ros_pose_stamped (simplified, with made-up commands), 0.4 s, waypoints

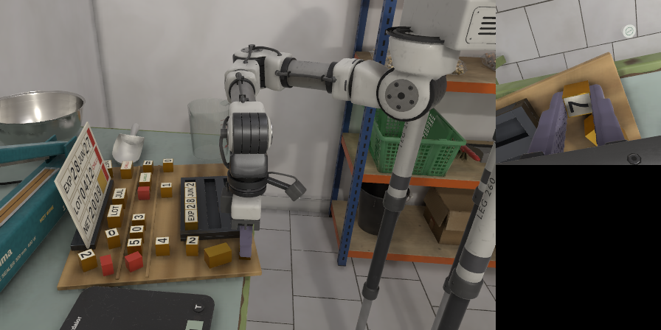R 572 123 37, -1 1 -100, 19 98 1, 24. Base. Camera 669 707 521, -14 -87 -47, -99 14 3
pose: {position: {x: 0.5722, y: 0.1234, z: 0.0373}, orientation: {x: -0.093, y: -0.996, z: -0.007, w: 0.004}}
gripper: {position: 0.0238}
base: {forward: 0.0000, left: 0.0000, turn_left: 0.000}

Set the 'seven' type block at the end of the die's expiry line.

pose: {position: {x: 0.5811, y: 0.1002, z: 0.0742}, orientation: {x: 0.007, y: -1.000, z: -0.007, w: 0.005}}
gripper: {position: 0.0138}
base: {forward: 0.0001, left: 0.0000, turn_left: 0.000}
